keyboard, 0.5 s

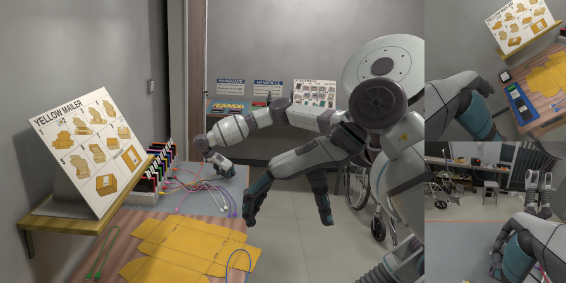R 88 808 1632, 12 93 34, 86 8 -51, 0, tips 24 44 134, 28 71 136, 9 56 80. L 152 346 539, 0 100 0, 100 0 -8, 119, tips 21 14 152, 30 -130 154, 6 -130 154. Base. Camera 825, 1 35 94, 100 -2 0

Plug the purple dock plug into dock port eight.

R> d57 f5 s16 e4 l1 thumb 0 2 -1 index 1 -3 -2 middle 0 -1 2
